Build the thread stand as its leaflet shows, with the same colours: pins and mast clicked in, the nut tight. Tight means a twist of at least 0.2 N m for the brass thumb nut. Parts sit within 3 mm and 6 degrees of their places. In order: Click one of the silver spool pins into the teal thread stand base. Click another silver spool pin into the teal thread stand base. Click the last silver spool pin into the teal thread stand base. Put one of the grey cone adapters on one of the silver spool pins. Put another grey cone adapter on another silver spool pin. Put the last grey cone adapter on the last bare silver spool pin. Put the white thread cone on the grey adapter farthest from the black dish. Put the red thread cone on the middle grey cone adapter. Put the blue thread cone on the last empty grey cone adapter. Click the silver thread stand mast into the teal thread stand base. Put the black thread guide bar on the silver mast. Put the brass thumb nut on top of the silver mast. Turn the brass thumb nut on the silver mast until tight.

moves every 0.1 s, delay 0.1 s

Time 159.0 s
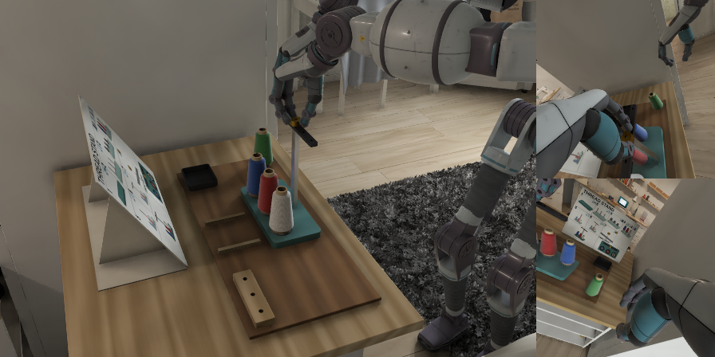C533 R524655612501600500402501480031t522532653i533584655m509584654e586548714 L517637520499600499573500432018t522462653i533422655m509424655e625570433

L500500500500535499500
L500500501500531500500
L500499501500524500500
L501499501500514499500
hold
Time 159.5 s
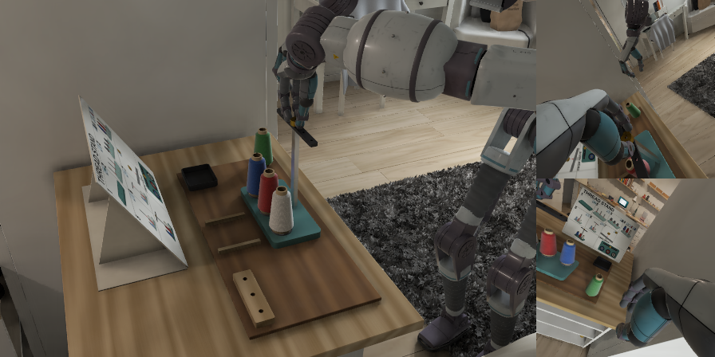C533 R524655612501600500402501480031t522532653i533584655m509584654e586548714 L517637520499600501529501404018t522462653i533423655m509424655e620584439

hold
L501500501499503500500t499494499i500503499m500503499
L501500501499507500500t500498500i500501500m500501500
Lt501500500i500499500m500499500
L500499500499500500500t501500500
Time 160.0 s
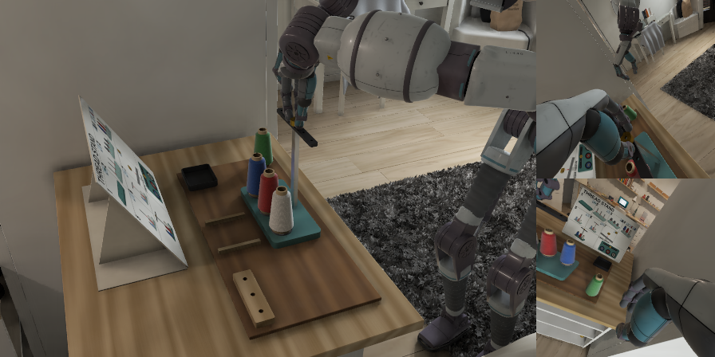C533 R524655612501600500402501480031t522532653i533584655m509584654e586548714 L517636520500600501521501402020t521463653i533423655m509424655e618585441

L500495500499492500500i500498500m500499500e504490494
L501492500500484500500t500500499i500498500m500499500e510485489
L501492499500474500500t500501499i500498500m500498500
L501497500500468500500t500501500m500497500
L501501500500466501500m500497500
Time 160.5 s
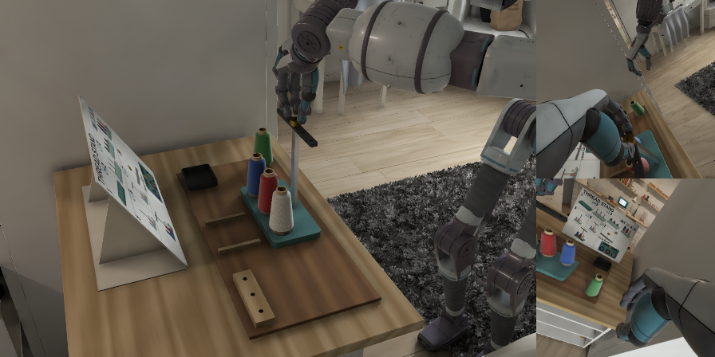C533 R524655612501600500402501480031t522532653i533584655m509584654e586548714 L517634520501600500548499412023t522465653i533420655m509422655e621579438

L500501500501466501500e512474488
L500499500501467501500e509480492
L500499501500467501500e505495496
L500500500500466501500
L500500500500465501500
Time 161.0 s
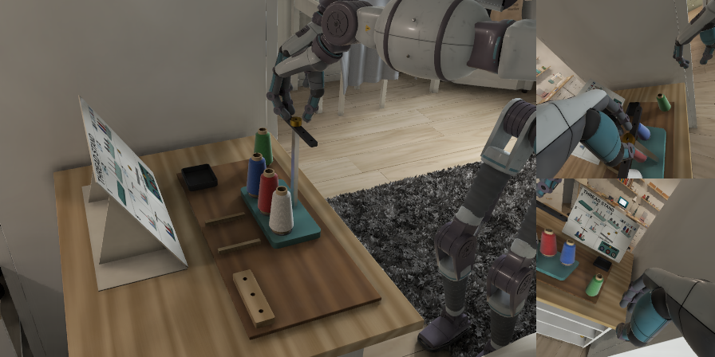C533 R524655612501600500402501480031t522532653i533584655m509584654e586548714 L517634520501600500590500456025t522465653i533420655m509419655e626571433

L500500500500464501500
L499500501499464501500
L499500501499465500500e482495516
L499499501499465500500
L499499500499465500500e478495522
